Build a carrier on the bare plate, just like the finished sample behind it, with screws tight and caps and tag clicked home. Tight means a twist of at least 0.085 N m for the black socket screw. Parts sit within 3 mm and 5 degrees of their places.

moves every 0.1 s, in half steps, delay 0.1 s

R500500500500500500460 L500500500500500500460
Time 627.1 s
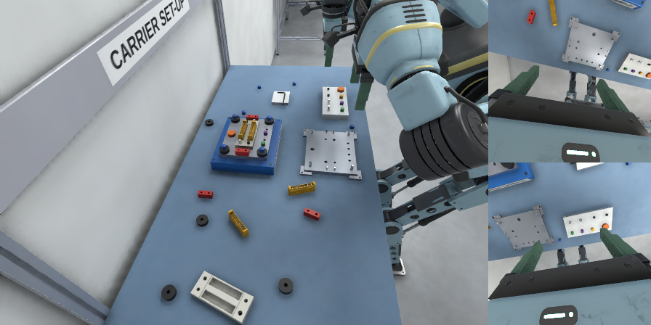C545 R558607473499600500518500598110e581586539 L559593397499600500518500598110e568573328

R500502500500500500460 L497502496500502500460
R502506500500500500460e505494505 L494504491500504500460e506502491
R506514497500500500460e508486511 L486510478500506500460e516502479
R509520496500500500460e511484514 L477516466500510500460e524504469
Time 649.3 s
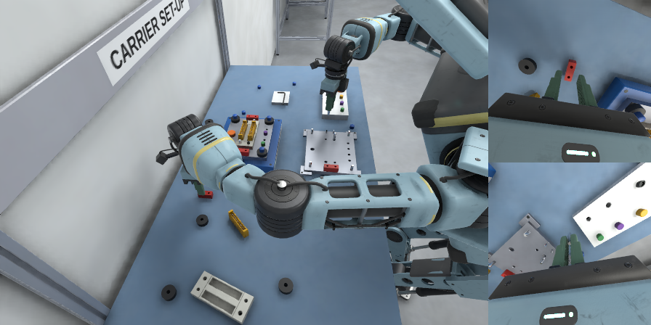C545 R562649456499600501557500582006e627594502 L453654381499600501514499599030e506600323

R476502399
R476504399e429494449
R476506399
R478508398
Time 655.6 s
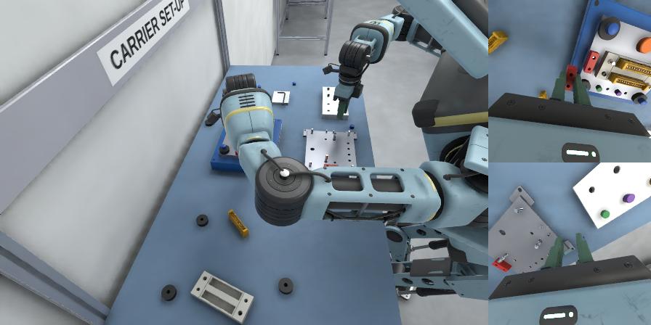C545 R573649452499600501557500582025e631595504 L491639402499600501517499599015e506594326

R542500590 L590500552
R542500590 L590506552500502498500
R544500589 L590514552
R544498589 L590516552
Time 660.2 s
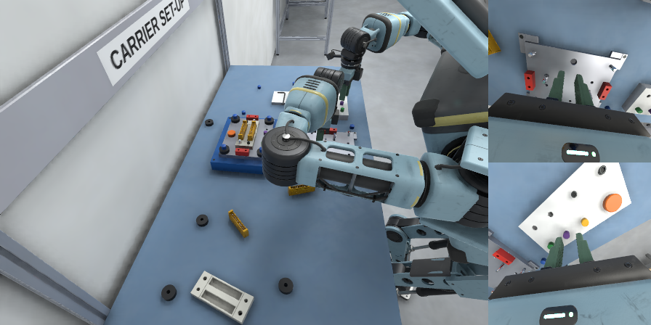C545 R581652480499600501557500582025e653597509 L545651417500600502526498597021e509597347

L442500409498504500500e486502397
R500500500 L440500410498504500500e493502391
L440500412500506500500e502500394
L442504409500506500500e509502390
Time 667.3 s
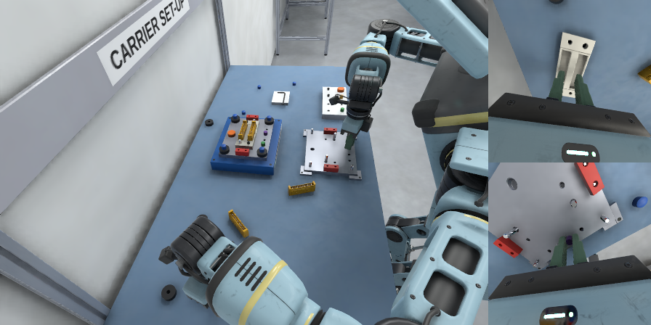C545 R572659418499600500557500582012e606599488 L470655306499600501547499588021e534600261

R500510500
hold
hold
R500502500500500500514 L500500500500500500540
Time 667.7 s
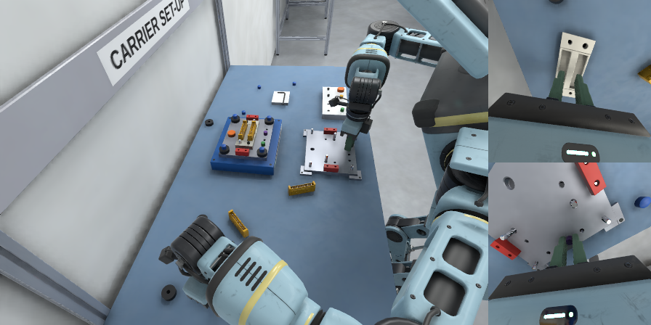C545 R572660418499600500557500582012e606600488 L470655306499600501547499588021e534600261

R500502500500500500509 L500500500500500500540
L500500500500500500540
L500500500500500500534
hold
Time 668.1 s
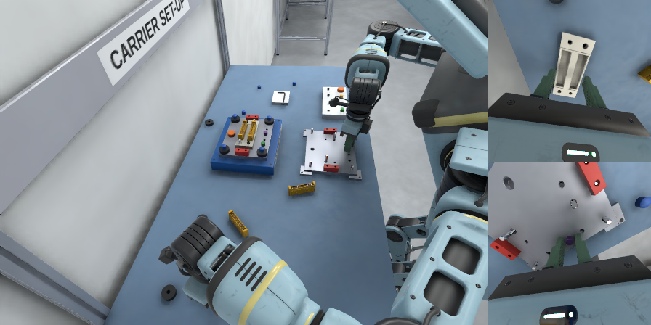C545 R572661418499600500557500582021e606600488 L470655306499600501547499588059e534600261

hold
R500498500 L500504500
R500496500 L500512502
R500492500 L500520502
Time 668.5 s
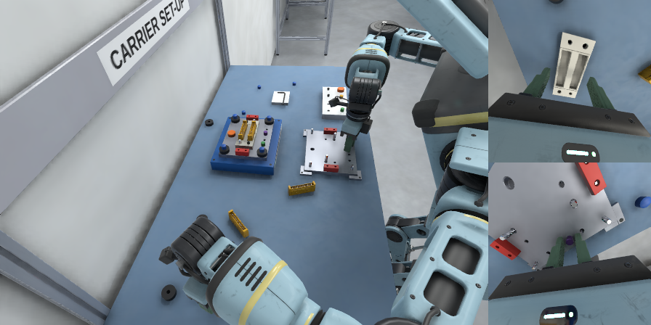C545 R572661418499600500557500582021e606600488 L470655306499600501547499588072e534600261

R500490500 L500526502
R500486500 L500528500
R500484500 L500524500
R500486500 L500518500
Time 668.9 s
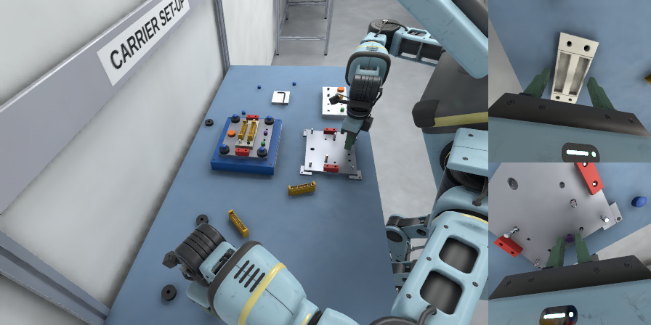C545 R572658418499600500557500582021e606599488 L470661306499600501547499588072e534600261

R498490500 L500512500
L500506500
R500498500
hold
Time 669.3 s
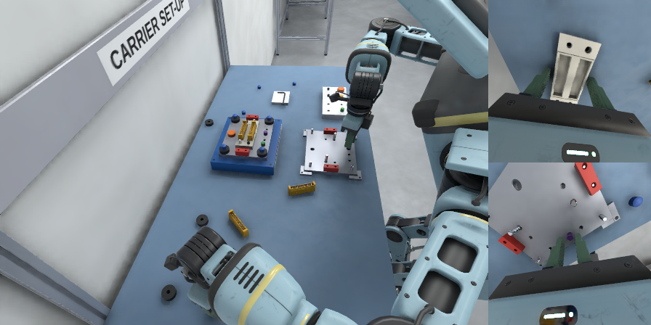C545 R571656418499600500557500582021e606598488 L470663306499600501547499588072e534601261

hold
hold
L500500500500500502460
L500500500500500502460
L500500500500500500460
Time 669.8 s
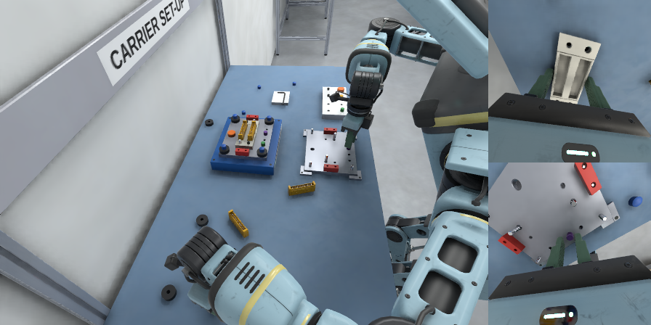C545 R571656418499600500557500582021e606598488 L470663306499600501547499588058e534600261

L500500500500500500490
R499498506 L500496500500500500490
R500492518 L500488500500500500490
R500486541 L505478505500502500500
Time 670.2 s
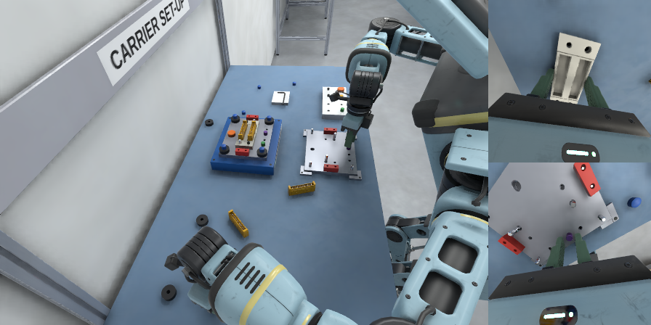C545 R571656419499600500557500582021e606598488 L470662306499600501547499588058e534600261

R501484569 L513470516500506500500
R500482592e566486548 L527466535500512500500
R499484600e572486547 L544466561498518500500
R497488602e571494541 L558470578498524498500
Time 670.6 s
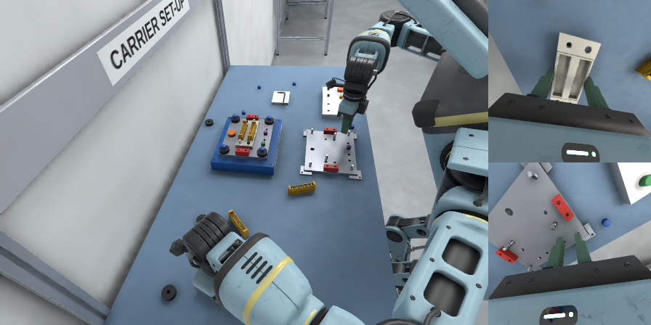C545 R571652435499600501557500582021e616596496 L474656311499600501553500585058e534600261

R499494602e568502536 L563474585500528498500
R499498600e565500530 L566480587502528500500
R499500602 L568484589500528500500
R497502602500500500500 L566484589500528498500
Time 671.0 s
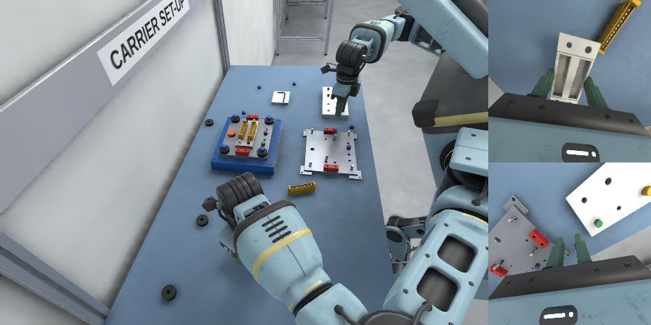C545 R571651457499600500557500582021e631595504 L488651329498600501569501572058e532600263

R497506602 L566490589500530498500
R497506602 L564494589500530498500
R499506602 L566496587500528500500e456500557
R500508592 L566498587502528500500e457498563
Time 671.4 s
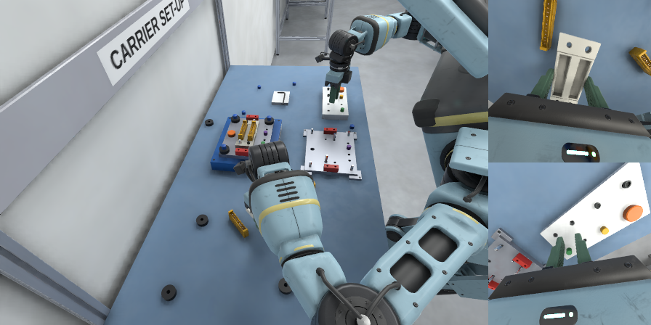C545 R570652480499600500557500582021e642597507 L503649349499600500583501555058e523601272

R500508573 L564498587502528500500e456502570
R498508553 L566500589500528498500e454504586
R498506531 L566500587500528498500e458504588
R499500516 L564498587500528500500
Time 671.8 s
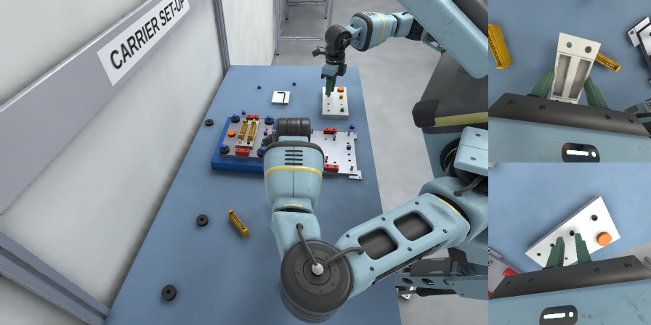C545 R570654494500600500557500582021e647598508 L518649368499600500593501537058e514601288

L566500587500528500500
L566500589502528500500
L566500589502528500500
L565500585500528500500e492498614
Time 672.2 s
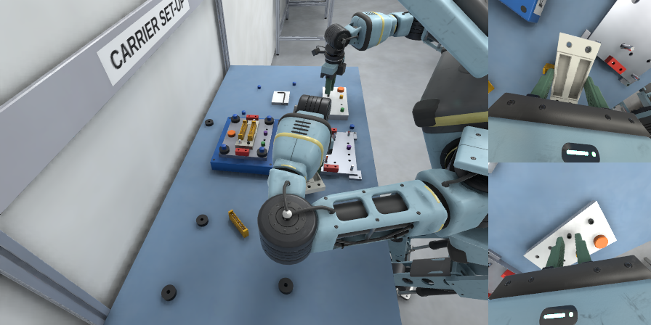C545 R570654496500600501557500582021e647598508 L532649387499600500599501516058e507602311

L566500587500528500500e500494614
L566500589500528500500e508496613
L566500587500528500500e518500613
L560502578502526500500e523502599
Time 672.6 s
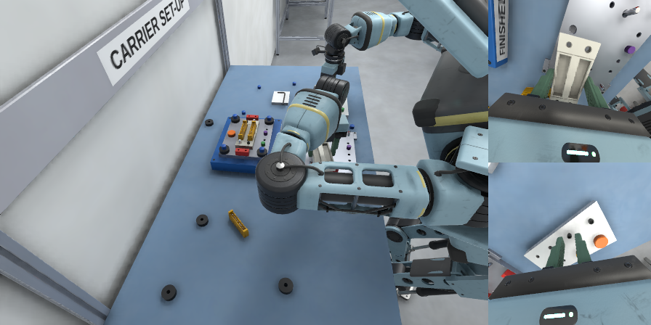C545 R570654496499600501557500582021e647598508 L547649405499600500600501495058e507602336

L549504564502522500500e523502577
L535506544502514500500e519502553
L519506527500508500500
L509504513500504500500
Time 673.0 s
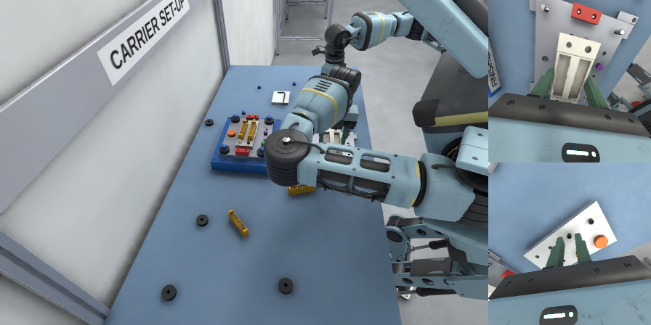C545 R570654496499600501557500582021e647598508 L557650418499600500598501481058e512602354

hold
hold
hold
L498500500
L498504502502500498500
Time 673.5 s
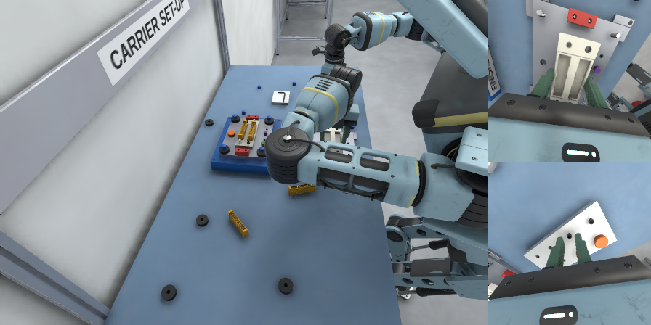C545 R570654495499600501557500582021e647598508 L557651419499600500598501480058e513603356

L498506502
L498508500
L500510500
L500512500
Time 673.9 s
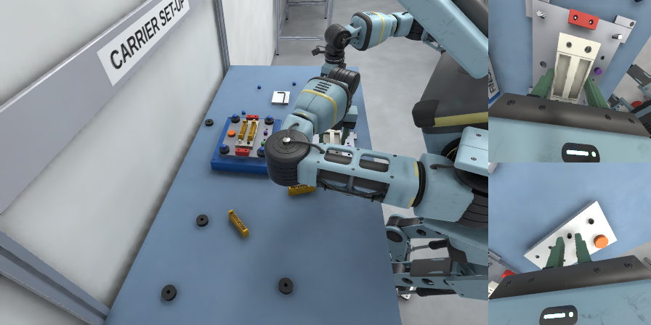C545 R570654496499600501557500582021e647598508 L557652419500600501598500480058e512604355

L500510500
L500510500
L500510500
L500512500
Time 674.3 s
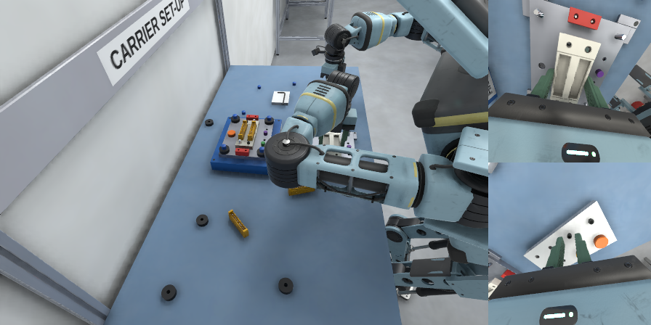C545 R570654496499600501557500582021e647598508 L557655419500600501598500480058e512605355

L500512500
L500510500
L500510500
L500510500
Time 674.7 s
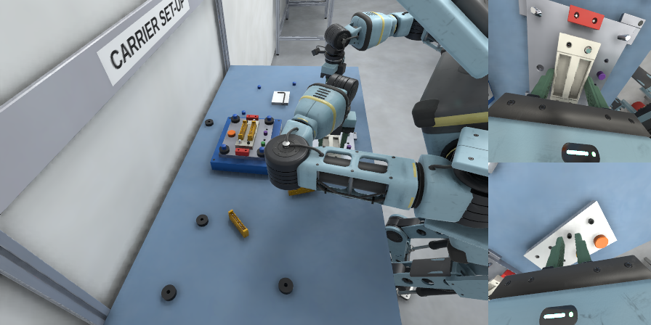C545 R570654496499600501557500582021e647598508 L557657419500600501598500480058e512607355

L500512500
L500510500
hold
hold
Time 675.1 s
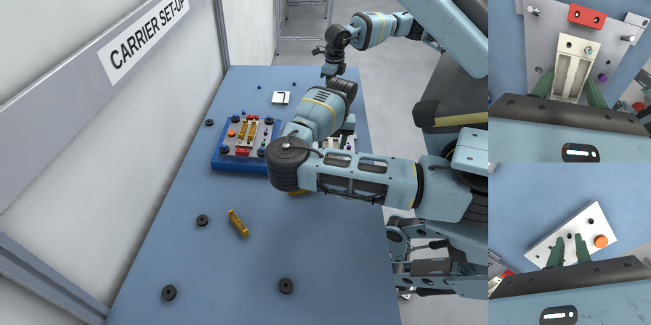C545 R570654495499600501557500582021e647598508 L557659419500600501598500480058e513608355

L500504500500500500515
L500504500500500500505
hold
hold
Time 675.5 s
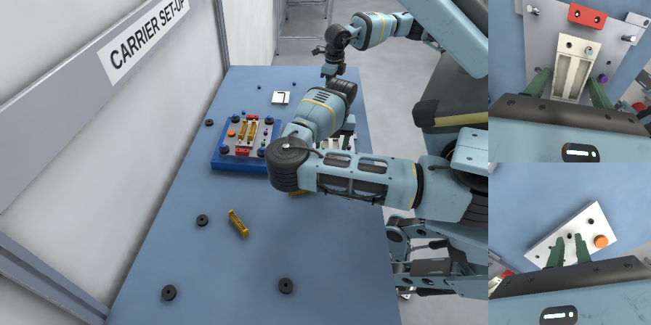C545 R570654496499600501557500582021e647598508 L557660419500600501598500480066e513608355

R500502500 L500498500
R500508500 L500494500
R500514500 L500490500
R500516500 L500484500
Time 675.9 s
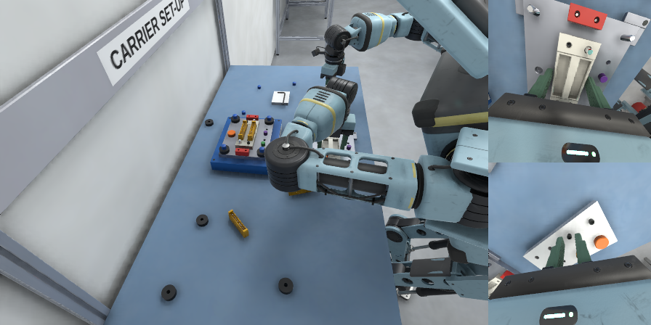C545 R570655496499600501557500582021e647598508 L557659419500600501598500480063e513608355

R500514500 L500478500
R500510500 L500480500
R500506500 L500488500
hold
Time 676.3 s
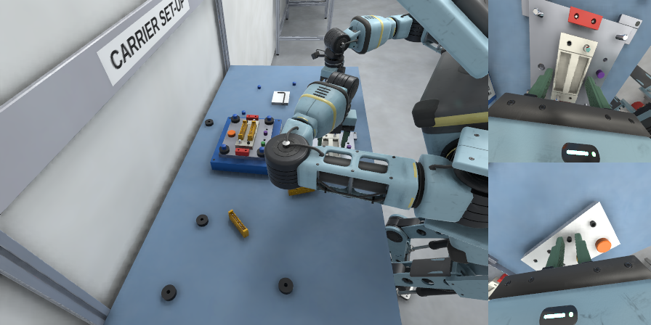C545 R570657496499600501557500582021e647600508 L557655419500600501598500480063e512606355

L500498500
hold
hold
R500500500500500500479 L500500500500500500485
hold
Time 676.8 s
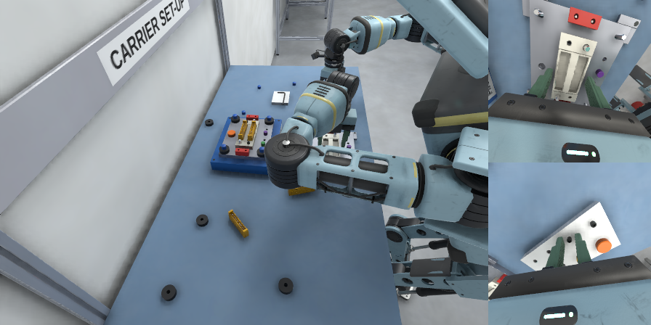C545 R570658496499600501557500582021e647600508 L557655419500600501598500480063e512606355

hold
hold
R500498500 L498498498
R500490500 L486492491
R500482500 L470484481
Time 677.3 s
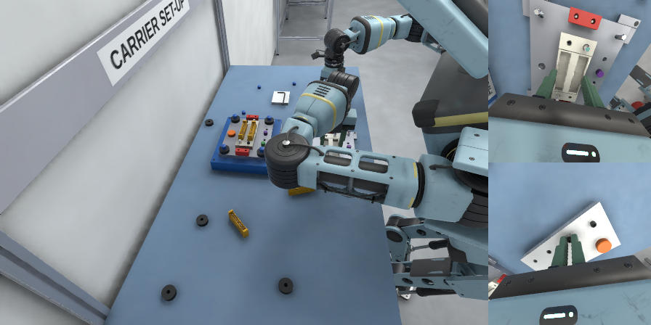C545 R570658496499600501557500582009e647600508 L557655419500600501598500480048e512606355

R500474498e500482500 L442478464
R499468496 L419476451e476480421
R495468485500494500500 L408480445e479482410
R492472467500486500500 L408486445e485490413
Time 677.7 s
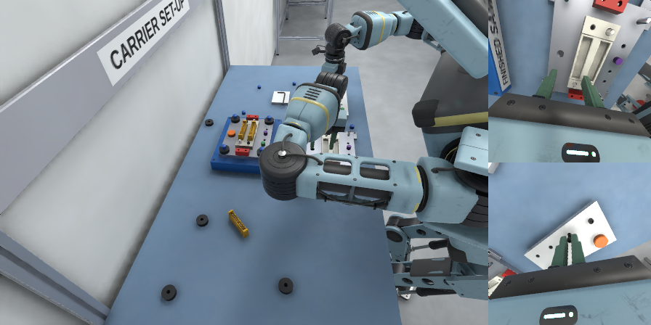C545 R570652495499600501557500582009e647597508 L545650412500600501598500480048e508603343

R487478441502476500500 L405494443e491496414
R480482418500468500500 L405498443
R476486407500464500500 L403504441
R477494405500462498500 L405506441
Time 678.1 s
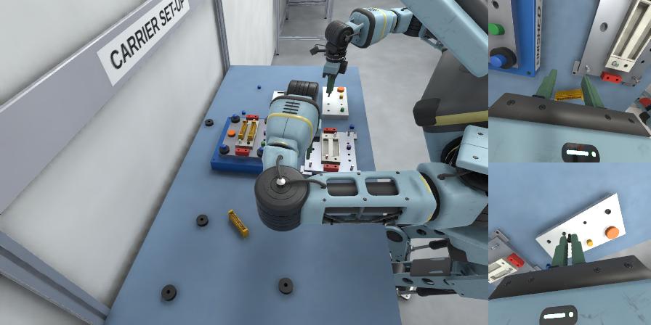C545 R567647483499600501543500590009e642594507 L524648400500600502598500480048e506602324

R477496403500462500500 L405504443
R479500402500462500500 L408506445
R479504402500462500500 L405508443e508496447
R477506403498462500500e434498466 L405508443e508494458
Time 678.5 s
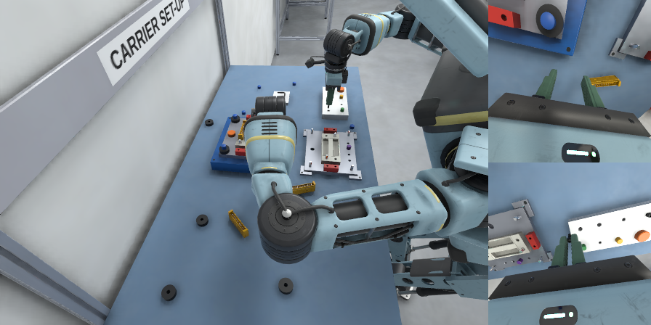C545 R562646462499600501515499599009e629593502 L503649388500600501598500480048e507603310

R475510403498460500500 L405506443e508498466
R476510407500462500500 L405508443e507498472
R483514424500470498500 L407510443
R487512443500478500500 L405508443
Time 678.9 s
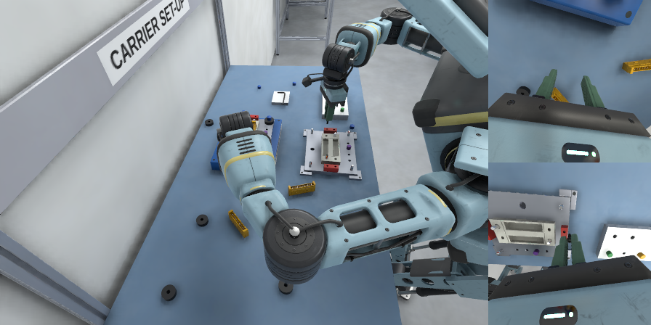C545 R557648441499600501486499599009e614594494 L483651375500600501598500480048e509602302

R491510465498486500500 L405508443
R497506482498492500500 L410508446
R498502492 L426508455
L445508468
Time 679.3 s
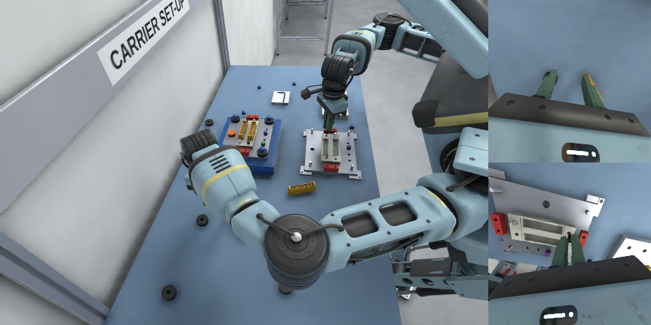C545 R555650432499600500474500597009e608595490 L462653363500600501598500480048e509603301

L466506482
L482502489
L493500495
hold
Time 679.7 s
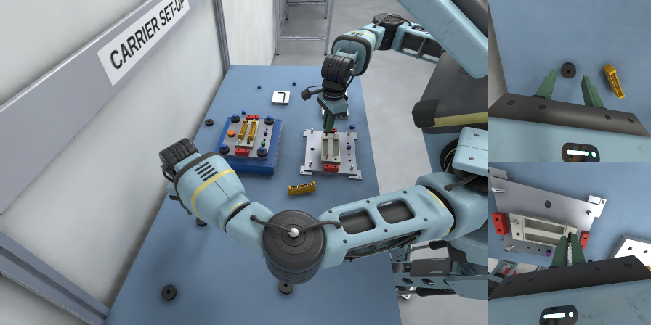C545 R555650432499600500474500597009e608595489 L453654358500600501598500480048e509603303

hold
hold
R500504502
R500508502
R500512502502500500500
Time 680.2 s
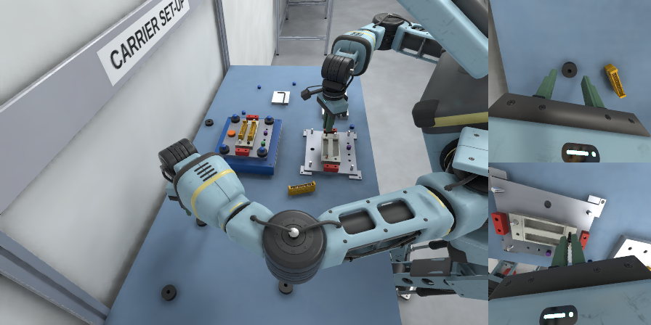C545 R555650432499600500474500597009e608595490 L453654358499600501598501480048e509603303

R500512500
R500512498
R500510500
R500510500
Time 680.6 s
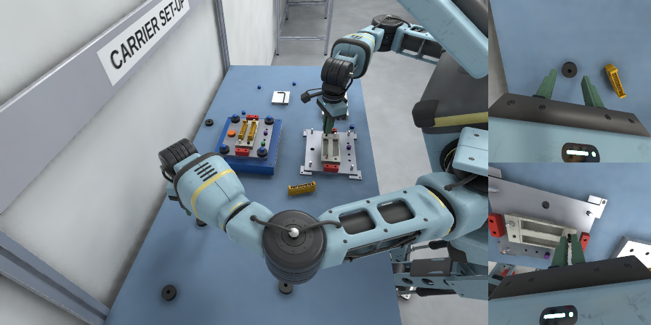C545 R555653432499600501474499597009e608596489 L453654358499600501598501480048e509603303

R500512500
R500512500
R500512500
R500508500
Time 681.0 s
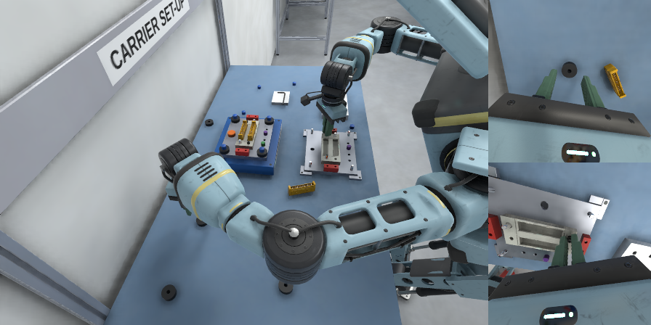C545 R555655432499600501474499597009e608598489 L453654358499600501598501480048e509603303

hold
hold
R500504500500548502500
R500504502498594502500
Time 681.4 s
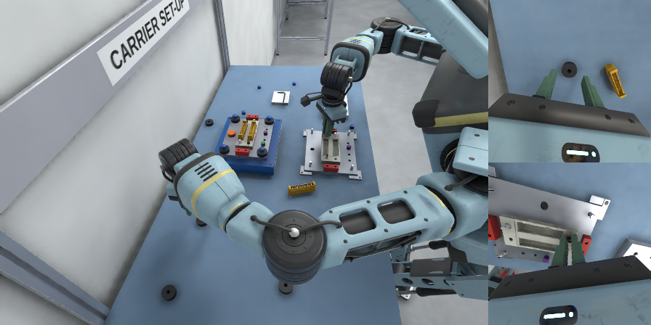C545 R555656432499600501478499598009e608598489 L453654358499600501598501480048e509603303

R500502502498614500500e502498502
R500504500498620500500
R500504500500620500500
R500504500498620500500
